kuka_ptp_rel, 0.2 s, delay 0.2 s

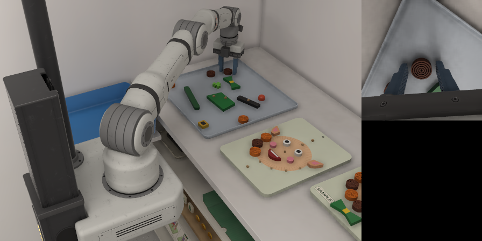R joints -39 74 34 0 72 2, 652 474 858, 0 0 -100, 60 -80 0, 46. Torso joints 521. Base. Camera -240 -937 1808, 35 73 -58, 89 -45 -3

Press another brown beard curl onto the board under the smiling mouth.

PTP_REL {A1 -0.02, A2 -0.23, A3 0.55, A4 0.00, A5 -0.32, A6 0.02}
GRIP(3.0)
